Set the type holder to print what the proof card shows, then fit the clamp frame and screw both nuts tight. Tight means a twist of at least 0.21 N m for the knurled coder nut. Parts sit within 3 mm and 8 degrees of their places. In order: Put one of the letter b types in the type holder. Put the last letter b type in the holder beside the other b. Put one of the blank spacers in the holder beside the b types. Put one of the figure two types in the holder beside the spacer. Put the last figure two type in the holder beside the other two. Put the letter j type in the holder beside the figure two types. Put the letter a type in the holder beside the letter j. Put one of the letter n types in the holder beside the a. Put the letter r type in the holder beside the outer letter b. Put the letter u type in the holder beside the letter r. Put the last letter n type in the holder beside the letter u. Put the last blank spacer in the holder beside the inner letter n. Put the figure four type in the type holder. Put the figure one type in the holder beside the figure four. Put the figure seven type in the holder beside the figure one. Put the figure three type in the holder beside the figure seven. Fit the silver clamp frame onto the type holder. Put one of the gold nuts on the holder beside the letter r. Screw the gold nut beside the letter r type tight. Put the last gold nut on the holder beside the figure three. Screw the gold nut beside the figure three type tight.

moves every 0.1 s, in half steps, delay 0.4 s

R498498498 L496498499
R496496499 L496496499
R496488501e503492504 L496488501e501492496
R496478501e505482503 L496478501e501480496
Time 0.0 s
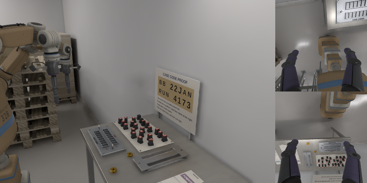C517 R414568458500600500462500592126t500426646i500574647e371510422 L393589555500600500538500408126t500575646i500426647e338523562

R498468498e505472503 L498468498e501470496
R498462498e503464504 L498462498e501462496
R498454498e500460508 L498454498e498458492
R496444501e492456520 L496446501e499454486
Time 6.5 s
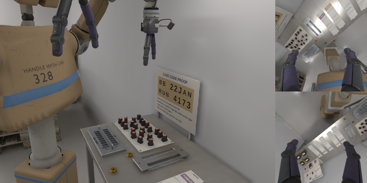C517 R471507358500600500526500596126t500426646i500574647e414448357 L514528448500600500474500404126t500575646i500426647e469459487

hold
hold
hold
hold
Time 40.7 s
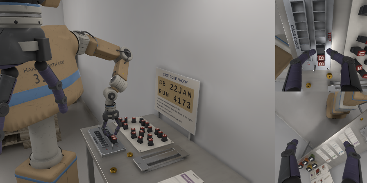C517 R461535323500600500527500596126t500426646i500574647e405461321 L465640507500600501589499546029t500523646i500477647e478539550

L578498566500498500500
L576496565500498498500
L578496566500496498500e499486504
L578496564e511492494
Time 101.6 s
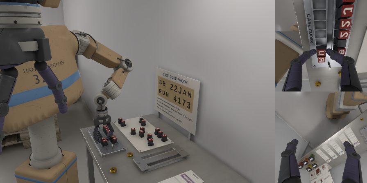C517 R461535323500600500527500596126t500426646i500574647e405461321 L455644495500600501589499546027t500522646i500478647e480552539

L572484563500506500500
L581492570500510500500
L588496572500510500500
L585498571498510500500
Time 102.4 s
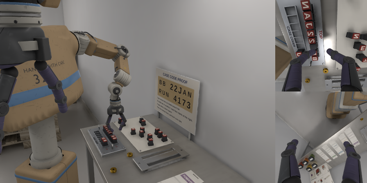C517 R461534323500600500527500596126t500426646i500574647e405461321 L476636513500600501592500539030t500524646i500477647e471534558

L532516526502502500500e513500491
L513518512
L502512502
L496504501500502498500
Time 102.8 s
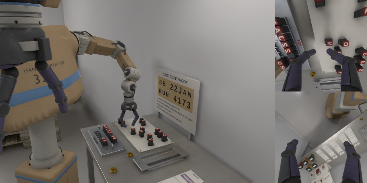C517 R461534323500600500527500596126t500426646i500574647e405461321 L491637525500600499594501534030t500524646i500477647e469531560

hold
L496498499
hold
L498502498
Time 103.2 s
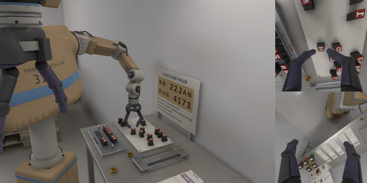C517 R461534323500600500527500596126t500426646i500574647e405461321 L495640528500600500595500533030t500524646i500477647e471532559

L498512500
L498518500
L498520500
L498518498
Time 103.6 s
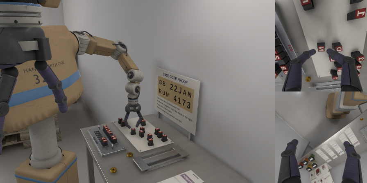C517 R461534323500600500527500596126t500426646i500574647e405461321 L494640528500600500595500532030t500524646i500477647e470532559

L498512498
L498506500
hold
hold
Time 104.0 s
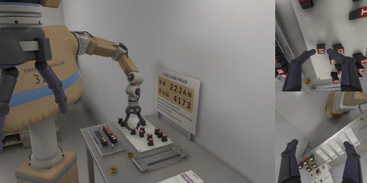C517 R461534323500600500527500596126t500426646i500574647e405461321 L494645528500600500595500532030t500524646i500477647e472534558

L498496498
hold
Lt500496500i500505500
hold
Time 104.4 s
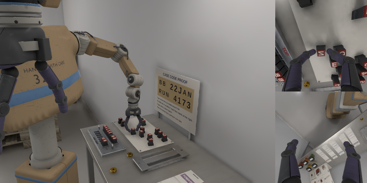C517 R461534323500600500527500596126t500426646i500574647e405461321 L494647528500600500595500532030t500524646i500477647e472535557

Lt500496500i500505500
Lt500496500i500505500
Lt500496500i500505500
Lt500499500i500502499
Lt500496498i500509496
Lt500491496i500516493
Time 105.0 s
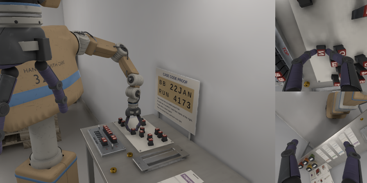C517 R461534323500600500527500596126t500426646i500574647e405461321 L495647528500600500595500532021t500520646i500482647e472535557

Lt500487495i500519492
hold
L498488498
L498470498
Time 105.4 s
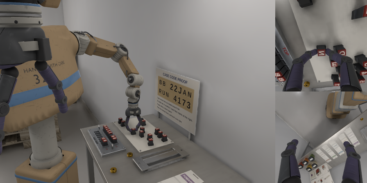C517 R461534323500600500527500596126t500426646i500574647e405461321 L495647528500600500595500532018t500519646i500484646e472535557

L491450498
L482436489500498500500
L459442476500496500500
L430464457500494502500
L412486444500492502500
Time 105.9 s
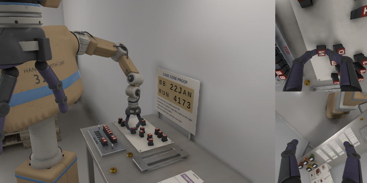C517 R461534323500600500527500596126t500426646i500574647e405461321 L494643528500600500595500532016t500518645i500485646e470532559

L407496441500490500500
L405498441500490500500
L405498441500490502500e535536461
L412500444500492502500e541546449
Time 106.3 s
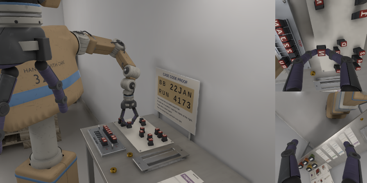C517 R461534323500600500527500596126t500426646i500574647e405461321 L484633521500600500594500535016t500518645i500485646e468530561

L421502448500494500500e541554439
L435514462500494500500e530552445
L461528477
L480532490500498502500
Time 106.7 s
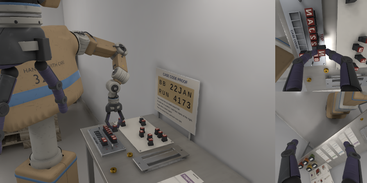C517 R461534323500600500527500596126t500426646i500574647e405461321 L464633508500600500591500542016t500518645i500485646e474538554

L491526498
L498516500
hold
hold
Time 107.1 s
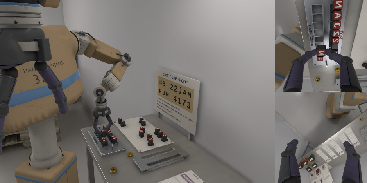C517 R461535323500600500527500596126t500426646i500574647e405461321 L453638501500600500589499545016t500518645i500485646e477548546

hold
L498498500500500498500
L496500501501502496500
L496502499
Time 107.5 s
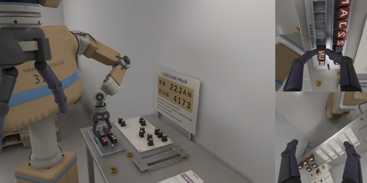C517 R461535323500600500527500596126t500426646i500574647e405461321 L452641500500600500589500545016t500518645i500485646e477549546

L498504498
L498506500
L498508502
L498508500
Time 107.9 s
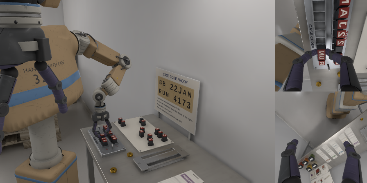C517 R461535323500600500527500596126t500426646i500574647e405461321 L452641500502600501589498545016t500518645i500485646e477550545

L498506500
L498504500500500498500
hold
hold
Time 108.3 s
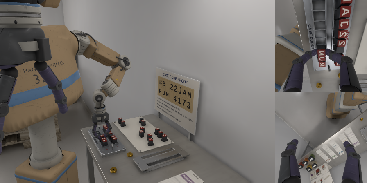C517 R461535323500600500527500596126t500426646i500574647e405461321 L452643500502600501589498545016t500518645i500485646e476551545

hold
Lt500494498i500509497
Lt500499500i500501500
Lt500502500i500498500
Lt500504500i500496500
hold
